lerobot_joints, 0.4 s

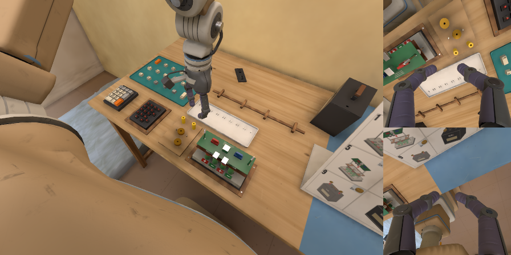R joints 146 39 -123 130 -67 33 -63, 302 -268 222, 0 0 -100, -50 -86 0, 25, tips 0 -21 146, 0 21 147. L joints 122 29 -113 116 -72 21 58, 354 214 153, -1 0 -100, 46 89 0, 34, tips 0 25 146, 0 -25 147. Torso joints 465. Base. Head 35 56. Camera 83 41 523, 46 32 -83, 57 -82 0
{"right_j1.pos": 145.9, "right_j2.pos": 38.7, "right_j3.pos": -122.6, "right_j4.pos": 130.4, "right_j5.pos": -66.9, "right_j6.pos": 33.2, "right_j7.pos": -63.1, "right_grip.pos": 20, "right_thumb_x.pos": 0.0, "right_thumb_y.pos": -20.9, "right_thumb_z.pos": 145.9, "right_index_x.pos": 0.0, "right_index_y.pos": 21.0, "right_index_z.pos": 147.0, "left_j1.pos": 121.8, "left_j2.pos": 28.5, "left_j3.pos": -112.6, "left_j4.pos": 115.9, "left_j5.pos": -71.7, "left_j6.pos": 20.5, "left_j7.pos": 58.1, "left_grip.pos": 27, "left_thumb_x.pos": 0.0, "left_thumb_y.pos": 25.4, "left_thumb_z.pos": 146.4, "left_index_x.pos": 0.0, "left_index_y.pos": -25.4, "left_index_z.pos": 146.9, "t1.pos": 465.4, "forward.pos": 0.0, "left.pos": 0.0, "turn_left.pos": 0.0, "pan.pos": 34.9, "tilt.pos": 55.6}

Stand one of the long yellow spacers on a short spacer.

{"right_j1.pos": 145.9, "right_j2.pos": 38.7, "right_j3.pos": -122.6, "right_j4.pos": 130.5, "right_j5.pos": -66.9, "right_j6.pos": 33.2, "right_j7.pos": -63.1, "right_grip.pos": 20, "right_thumb_x.pos": 0.0, "right_thumb_y.pos": -20.7, "right_thumb_z.pos": 145.9, "right_index_x.pos": 0.0, "right_index_y.pos": 21.1, "right_index_z.pos": 147.0, "left_j1.pos": 113.5, "left_j2.pos": 36.7, "left_j3.pos": -122.4, "left_j4.pos": 112.0, "left_j5.pos": -66.2, "left_j6.pos": 8.9, "left_j7.pos": 47.1, "left_grip.pos": 27, "left_thumb_x.pos": 0.0, "left_thumb_y.pos": 25.4, "left_thumb_z.pos": 146.5, "left_index_x.pos": 0.0, "left_index_y.pos": -25.3, "left_index_z.pos": 146.9, "t1.pos": 465.2, "forward.pos": 0.0, "left.pos": 0.0, "turn_left.pos": 0.0, "pan.pos": 34.9, "tilt.pos": 55.6}
